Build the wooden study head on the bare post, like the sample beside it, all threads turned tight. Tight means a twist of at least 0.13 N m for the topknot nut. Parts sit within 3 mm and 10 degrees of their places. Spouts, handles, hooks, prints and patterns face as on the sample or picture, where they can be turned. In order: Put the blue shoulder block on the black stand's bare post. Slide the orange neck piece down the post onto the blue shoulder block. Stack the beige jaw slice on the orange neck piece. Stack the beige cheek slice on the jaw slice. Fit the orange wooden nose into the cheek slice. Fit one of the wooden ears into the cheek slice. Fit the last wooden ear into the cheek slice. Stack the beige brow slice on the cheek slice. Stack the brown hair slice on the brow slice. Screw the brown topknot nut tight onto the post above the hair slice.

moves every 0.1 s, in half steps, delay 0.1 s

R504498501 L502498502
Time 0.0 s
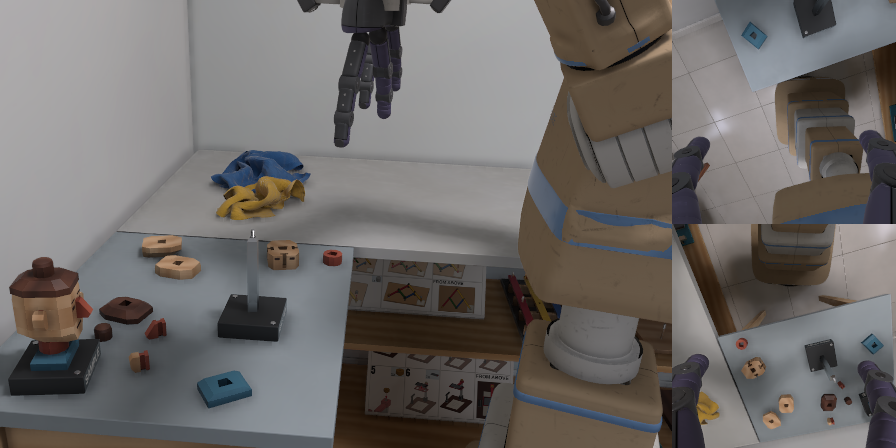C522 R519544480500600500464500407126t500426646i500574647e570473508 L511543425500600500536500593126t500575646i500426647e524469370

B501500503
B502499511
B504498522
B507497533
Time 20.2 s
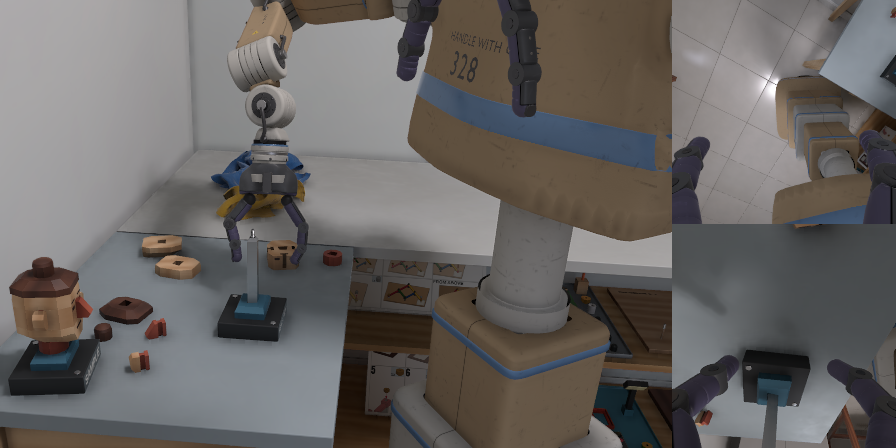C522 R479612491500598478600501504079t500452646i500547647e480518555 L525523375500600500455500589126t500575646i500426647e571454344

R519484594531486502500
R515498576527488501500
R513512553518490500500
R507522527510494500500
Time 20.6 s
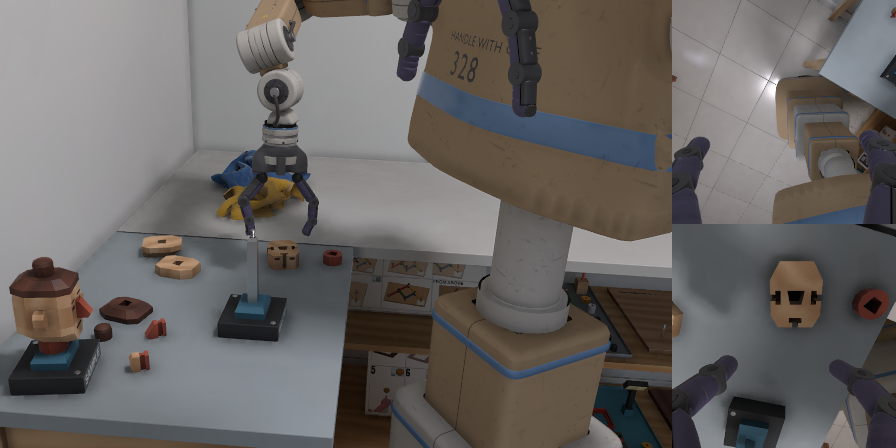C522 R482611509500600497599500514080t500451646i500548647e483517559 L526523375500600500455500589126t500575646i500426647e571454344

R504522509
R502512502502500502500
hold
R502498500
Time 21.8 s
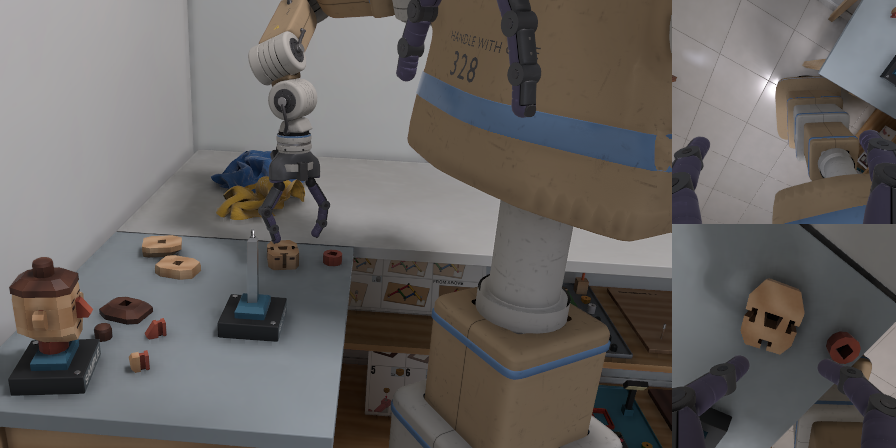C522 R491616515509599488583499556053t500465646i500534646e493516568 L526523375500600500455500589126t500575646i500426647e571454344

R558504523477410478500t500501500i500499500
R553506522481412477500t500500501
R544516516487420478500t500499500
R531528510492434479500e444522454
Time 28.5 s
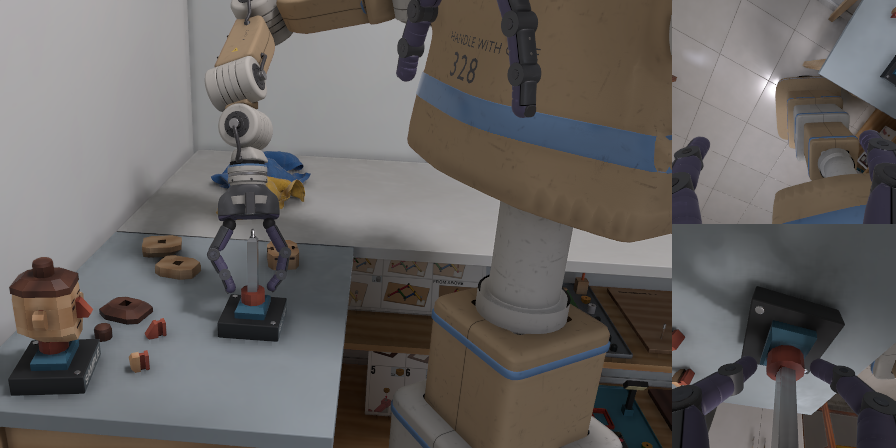C522 R473615467507591459598501518046t500468646i500531646e473524543 L525523375500600500455500589126t500575646i500426647e571455344

R473480546521510502500t500483500i500517500
R455484560529516502500
R440486575535520503500
R427486586542522504500
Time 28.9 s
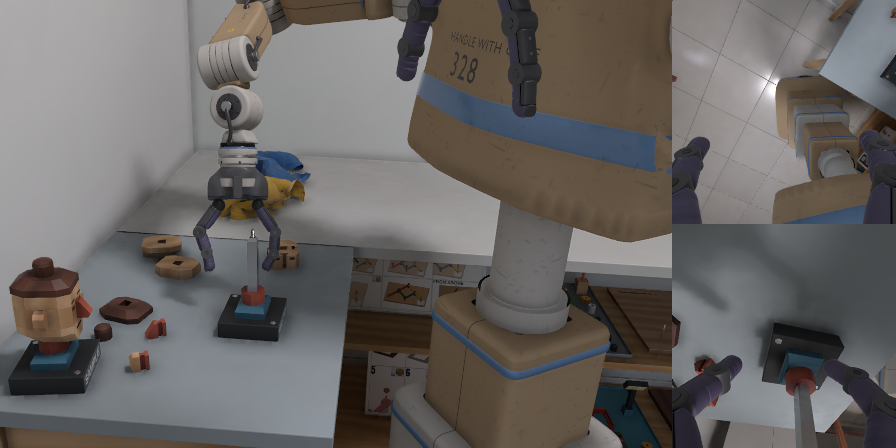C522 R464612480502597476600500507077t500453646i500546647e472519544 L525523375500600500455500589126t500575646i500426647e571455344

R424488591543524502500
R424488591545524499500e474476452
R427488586544524497500e475476446
R429488584542522498500e473480436
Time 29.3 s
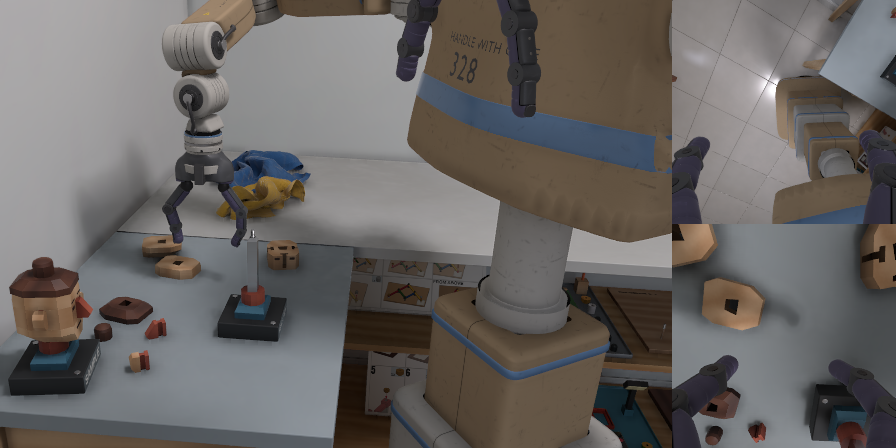C522 R448610500501600506599499490079t500452646i500547647e468514537 L525523375500600500455500589126t500575646i500426647e571455344

R446500566532516498500e478492441
R460512547524512499500e483506446
R479524527514508499500e487518458
R494526509
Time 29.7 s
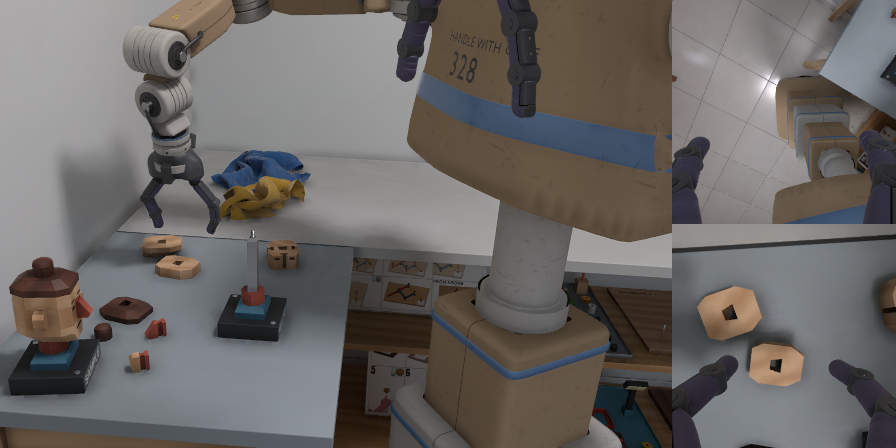C522 R439613511505597523598500480079t500452646i500547646e465515527 L525523375500600500455500589126t500575646i500426647e571455344

R500514502502500502500
hold
hold
hold
R497496505498496500500t500497500i500503500
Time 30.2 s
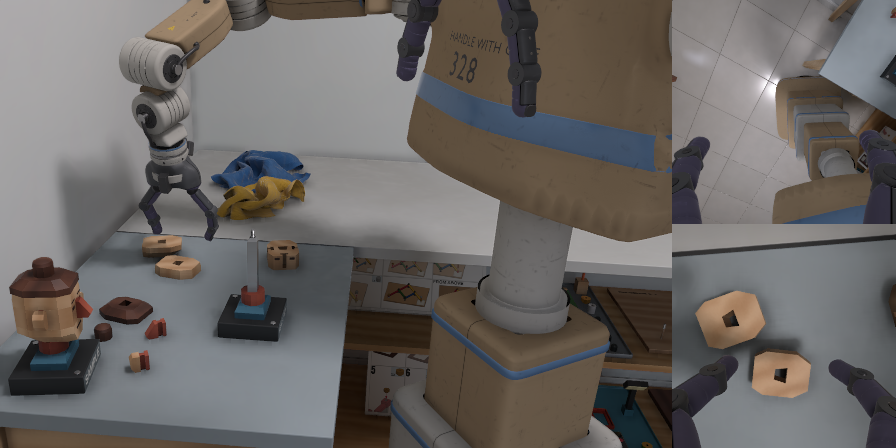C522 R439615511505597524598500480079t500452646i500547646e465516526 L525523375500600500455500589126t500575646i500426647e571454344

R490496512494490501500
R478496525486480503500
R469498537480470502500
R460498547478464500500
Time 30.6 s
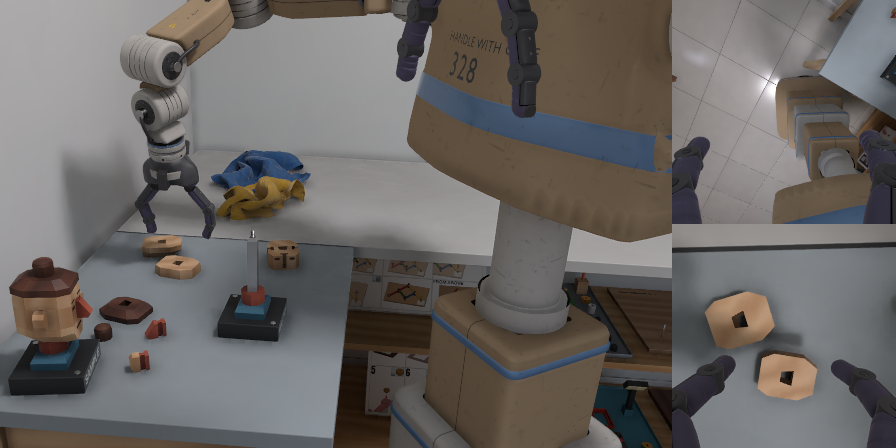C522 R435615514502598517600500491084t500449646i500550647e467515533 L525523375500600500455500589126t500575646i500426647e571454344

R459500549476462501500
R465512540480468500500
R475522527486476501500
R488524513492488502500
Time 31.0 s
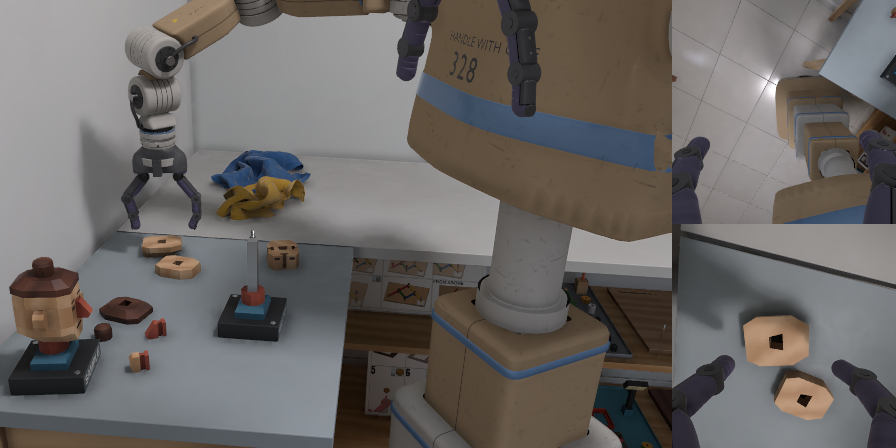C522 R427617523500600502599499515085t500449646i500550647e469517538 L525523375500600500455500589126t500575646i500426647e571455344

R497520505
hold
R504500499
hold
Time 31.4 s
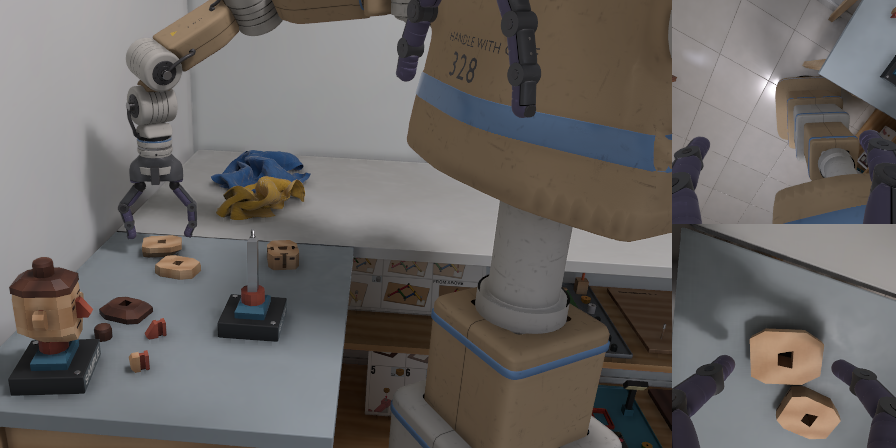C522 R425621524500600500598500518085t500449646i500550647e469519537 L525523375500600500455500589126t500575646i500426647e571454344

hold
R504508499
R504520499t500508500i500494500
R504522497t500514500i500488500
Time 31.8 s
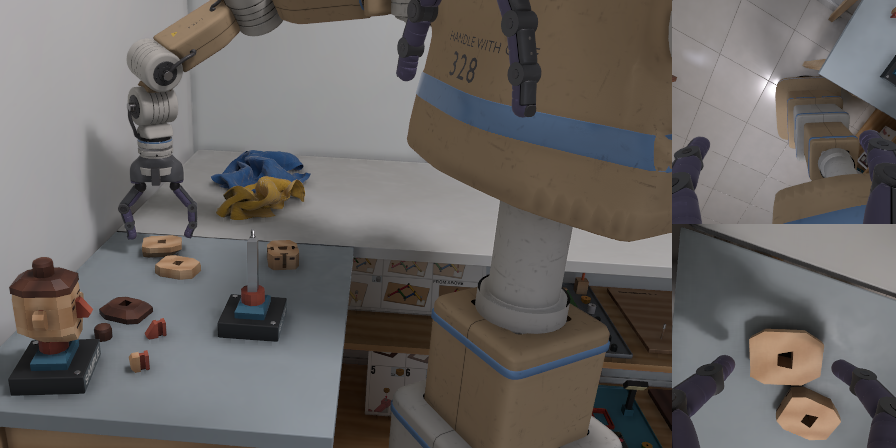C522 R425623524500600500598500518084t500449646i500550647e469520536 L525523375500600500455500589126t500575646i500426647e571454344

R504516497i500488500
R504508499i500488500
Rt500501500i500495500
Rt500507499i500486498
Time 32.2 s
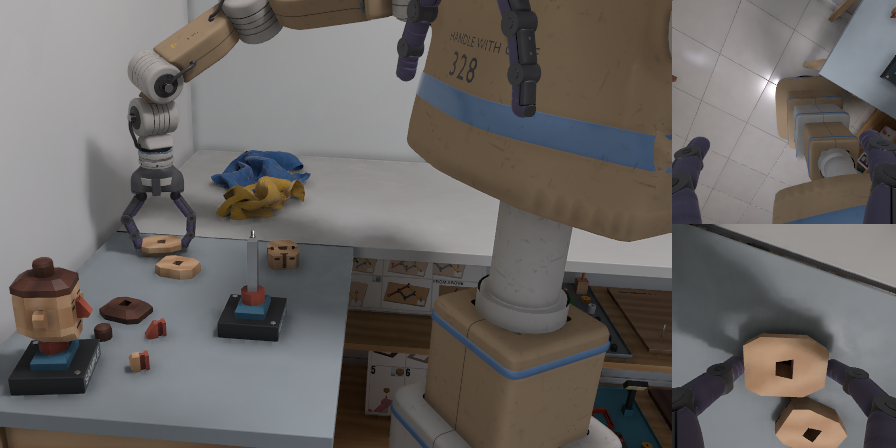C522 R426626524500600500598500518066t500459646i500542647e468522535 L525523375500600500455500589126t500575646i500426647e571454344

Rt500515498i500477496
R502496500t500517497i500475495
R502486500502496500500t500519497i500473495
R504474497502490500500
R512460489500472500500
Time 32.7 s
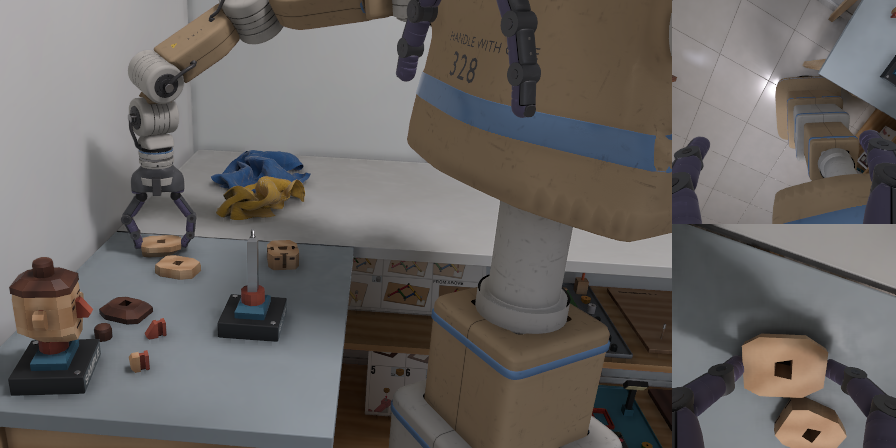C522 R425625524500600500598500520064t500460646i500541646e468520536 L525523375500600500455500589126t500575646i500426647e571454344

R522448479500452500500
R536442458500430500500
R549440441500418500500
R556440434500412498500
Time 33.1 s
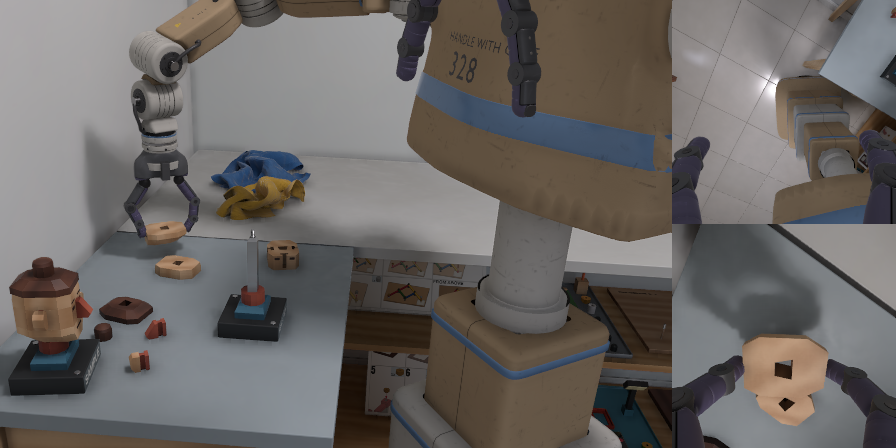C522 R430615518499600500583501556064t500460646i500541646e470512541 L525523375500600500455500589126t500575646i500426647e571454344

R559438429500406498500
R559438427500406498500
R559440429500408498500
R559440429500408498500
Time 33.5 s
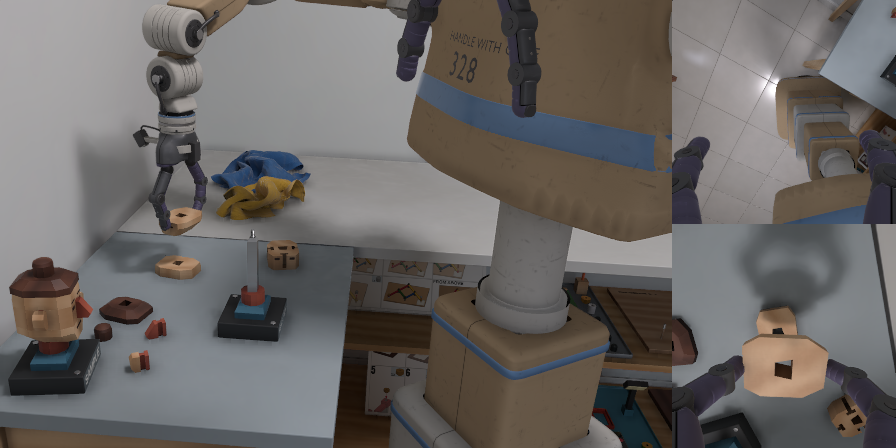C522 R442603504499600500531500595064t500460646i500541646e470504540 L525523375500600500455500589126t500575646i500426647e571454344

R559438427500406498500
R561438427500406498500
R559440429500408498500
R559442429502408498500e490450441
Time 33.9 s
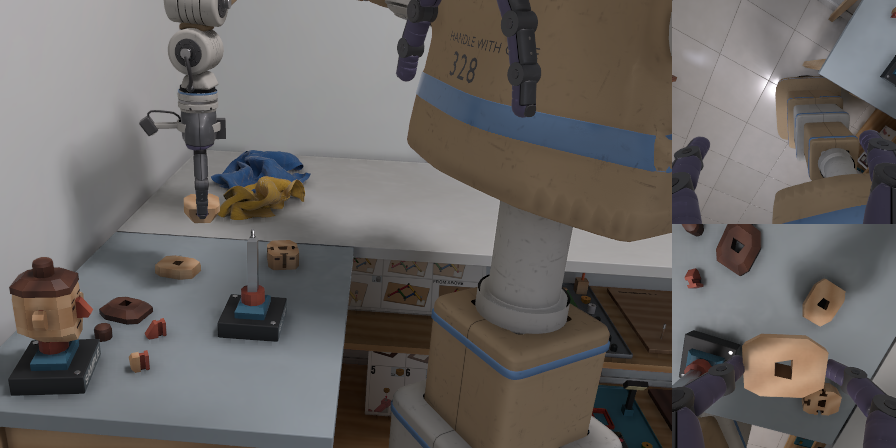C522 R454591489500600500464500593064t500460646i500541646e468496534 L525523375500600500455500589126t500575646i500426647e571454344

R561444427502406498500e493444432
R561458427500408498500
R561478427500410498500
R556500434500422498500
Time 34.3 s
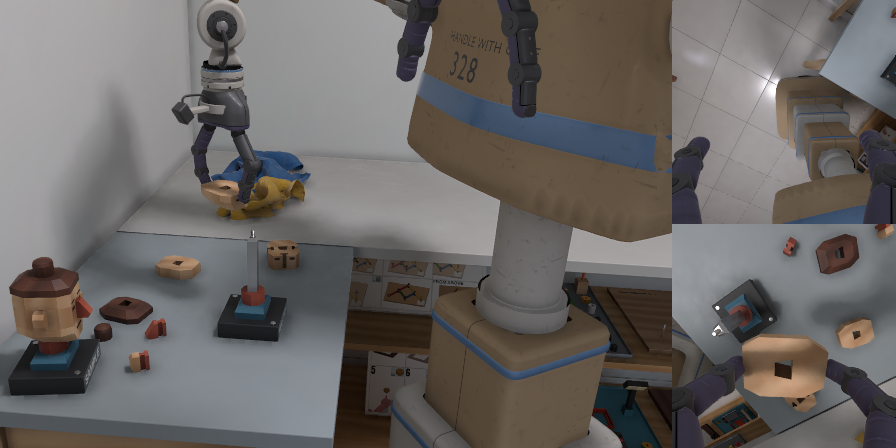C522 R466581474500600500413500550064t500460646i500541646e467487519 L525523375500600500455500589126t500575646i500426647e571454344

R548516444500438498500
R533518461500458498500
R522512477498474500500
R510504490498490500500
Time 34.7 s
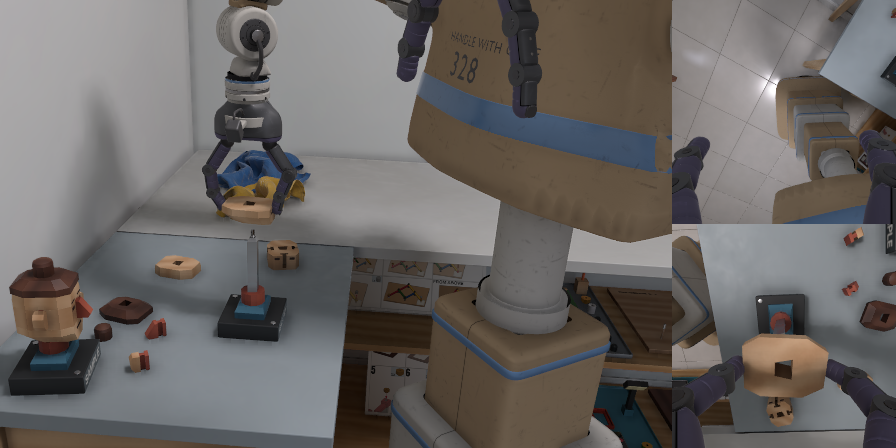C522 R474584463500600501401500511064t500460646i500541646e465489508 L525523375500600500455500589126t500575646i500426647e571454344

hold
hold
R502498502
hold
hold
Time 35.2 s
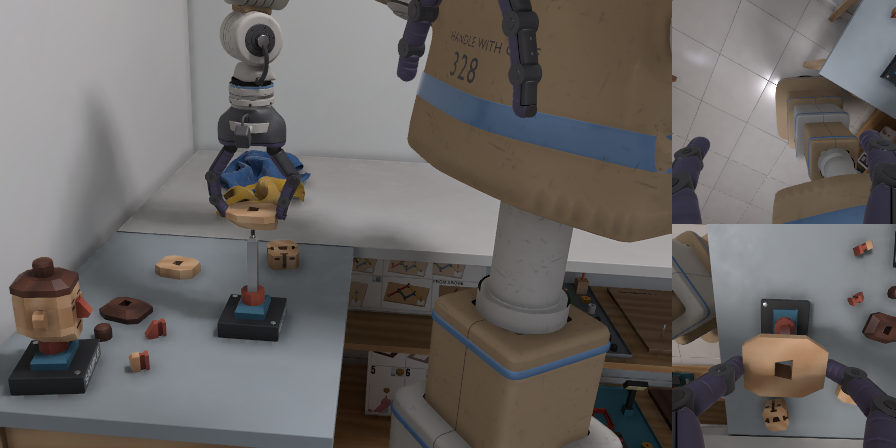C522 R475585463500600501400500509064t500460646i500541646e465489508 L525523375500600500455500589126t500575646i500426647e571454344

hold
R501498504
hold
hold
hold
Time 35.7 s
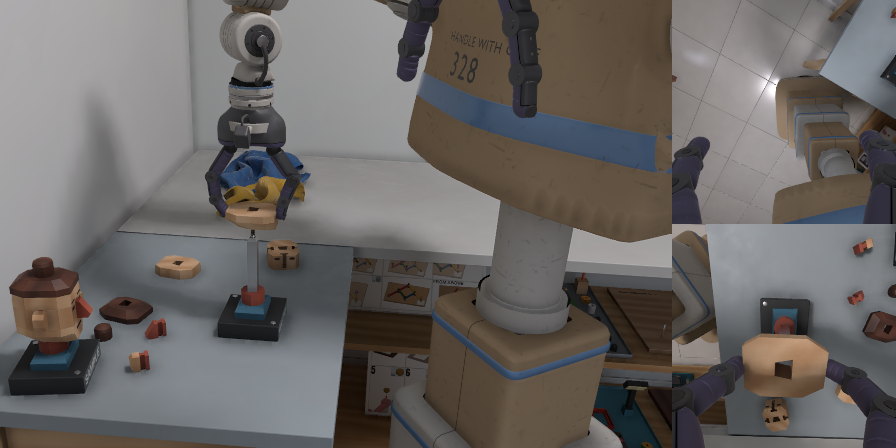C522 R475585463500600501400500509064t500460646i500541646e465489508 L525523375500600500455500589126t500575646i500426647e571454344

R502506500500498500500
R504518499
R502526500
R502530500
R502540502
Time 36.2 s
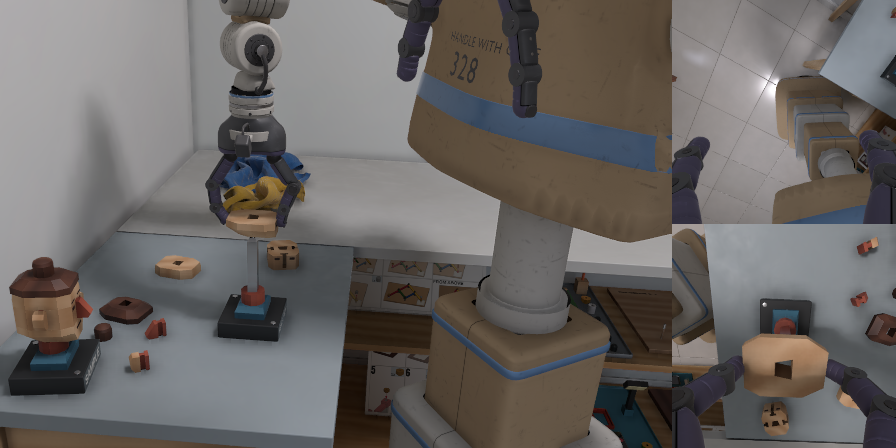C522 R475590463501600501400501508064t500460646i500541646e464493507 L525523375500600500455500589126t500575646i500426647e571454344

R502548502
R502558500e493538485
R502560500500500500500
R502558502
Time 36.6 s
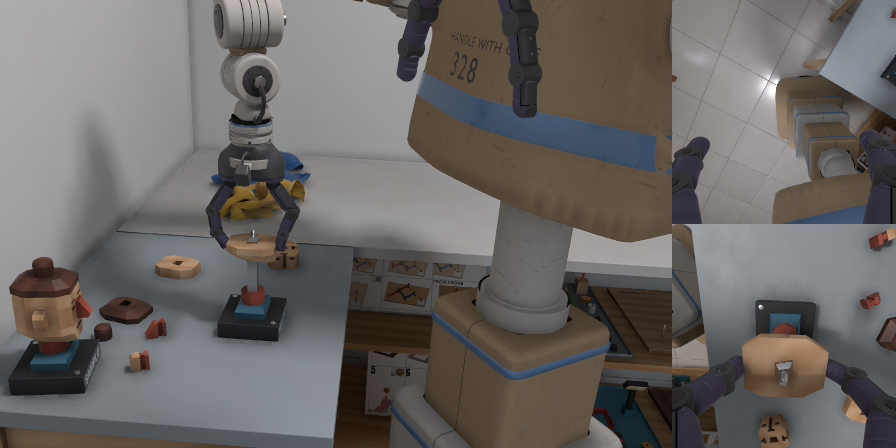C522 R475601463501600501400501508064t500460646i500541646e463501504 L525523375500600500455500589126t500575646i500426647e571454344

R502548502t500514498i500479497
R502532502t500505500i500493500
R502518502t500499500i500501500
R502508500t500497500i500503500
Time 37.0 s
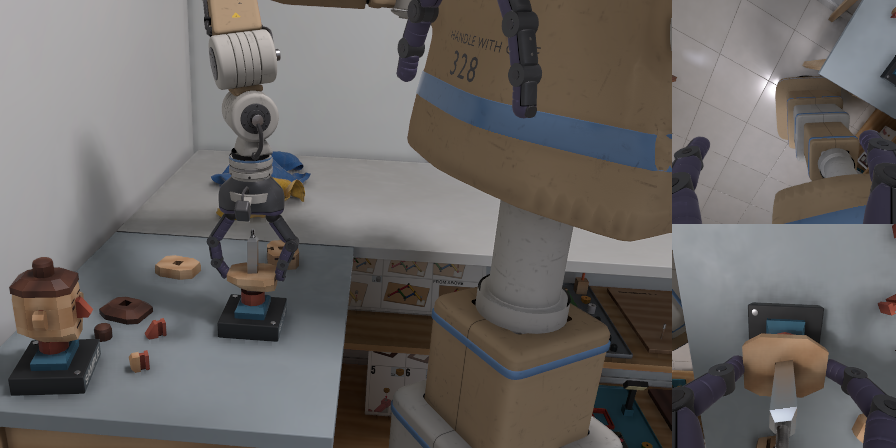C522 R475611463501600501400501508066t500459646i500541646e463507503 L525523375500600500455500589126t500575646i500426647e571454344

Rt500495500i500505500
Rt500491500i500508500
Rt500493500i500506500
Rt500496500i500503500
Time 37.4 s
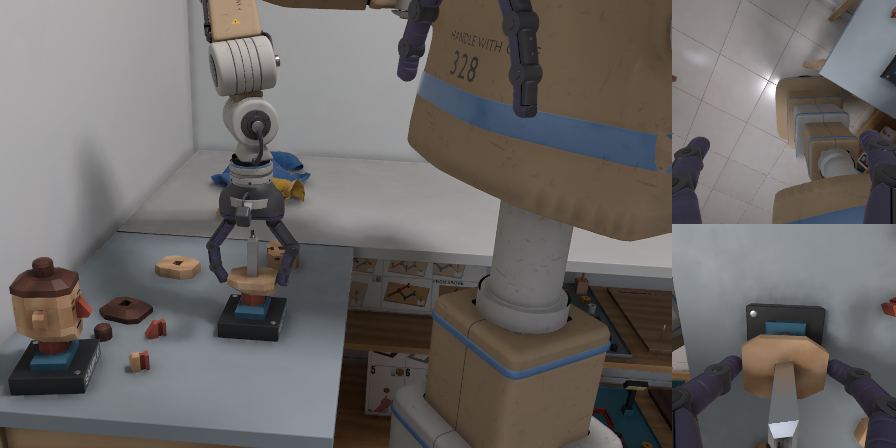C522 R475612463501600501400501508078t500452646i500547647e463508502 L525523375500600500455500589126t500575646i500426647e571454344

R502494502
R502482502
R502468502500504500500t500501500
R503462504500516500500
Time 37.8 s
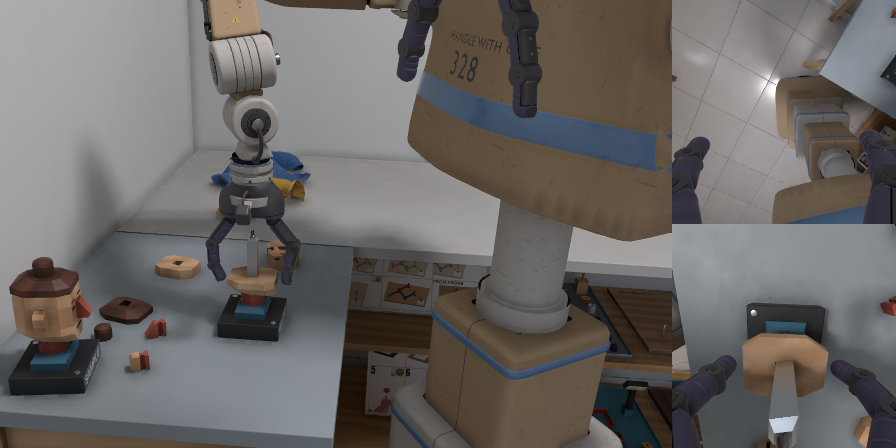C522 R475610463501600501400501508082t500450646i500549646e463506503 L525523375500600500455500589126t500575646i500426647e571454344

R504466511500532500500t500506500i500495500
R507478533500554500500i500492500
R509490557500572500500t500504500i500495500
R511498573500586500500t500499500i500497500e504502571
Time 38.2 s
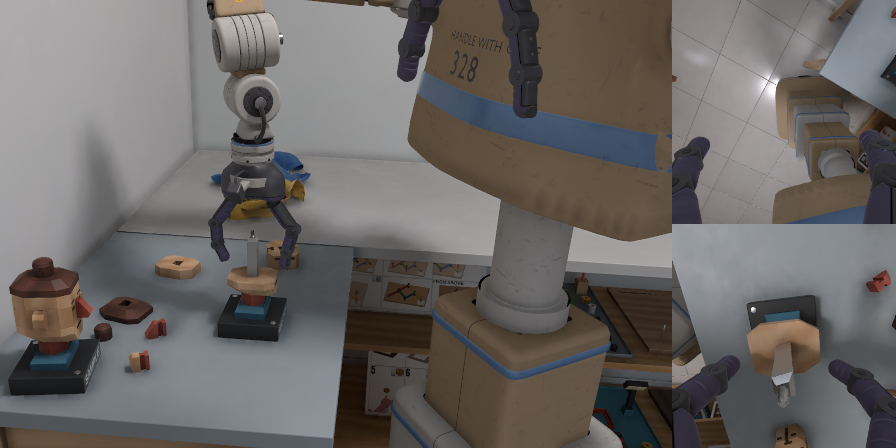C522 R475604467501600500407501537072t500455646i500544646e463504512 L526523375500600500455500589126t500575646i500426647e571454344

R512500581500592500500t500506500i500488499
R513500583500596500500t500498500i500499500
R513500583502598500500t500501500i500502500e521526594
R513500583502598500500t500498500
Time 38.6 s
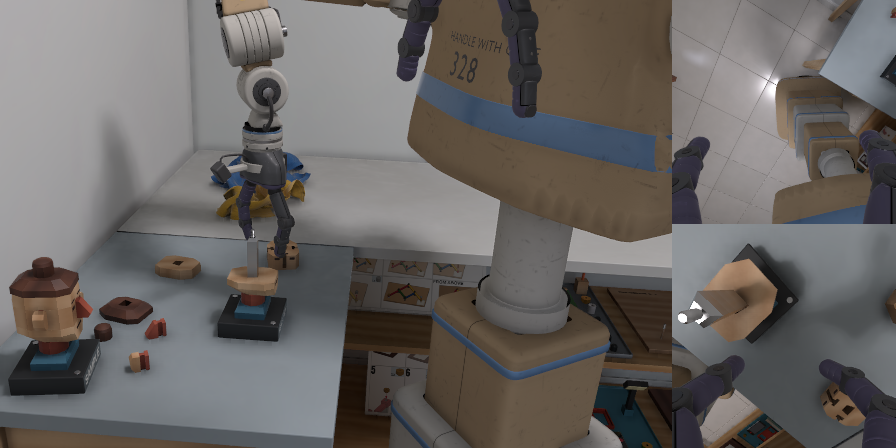C522 R478605484501600499450501587065t500457646i500538646e466506530 L525523375500600500455500589126t500575646i500426647e571454344

R513500585502598500500
R515500585502598502500
R513500583502598502500
R512502579500596500500
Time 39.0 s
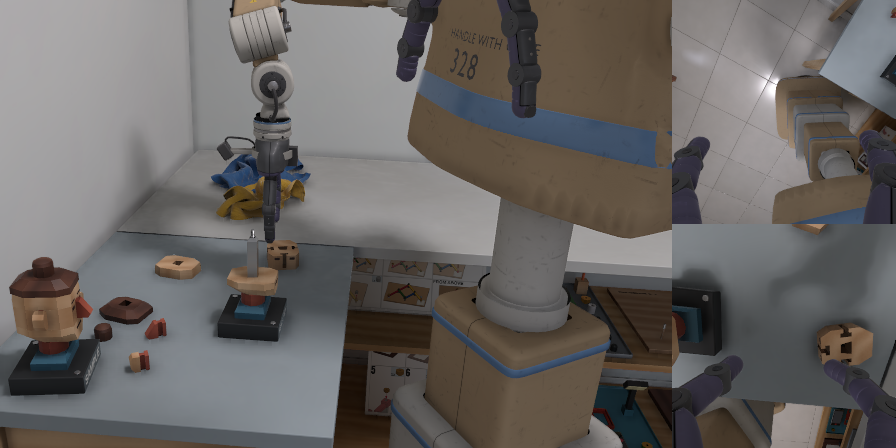C522 R480605502500600499519501598071t500456646i500543646e475509550 L525523375500600500455500589126t500575646i500426647e570454344

R513508575500598500500
R513522563502598500500
R507538547502596500500
R504552528502586500500e514528509
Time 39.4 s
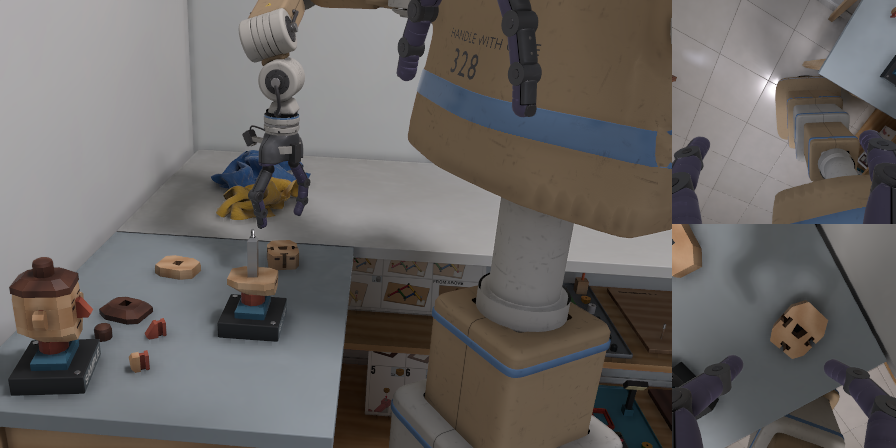C522 R482609517500600500578500562071t500456646i500543646e487512563 L526523375500600500455500589126t500575646i500426647e570454344

R503556514502574502500e497528496
R505544503500552502500e490516492
R502526500500532502500e490508490
R502510500500514500500
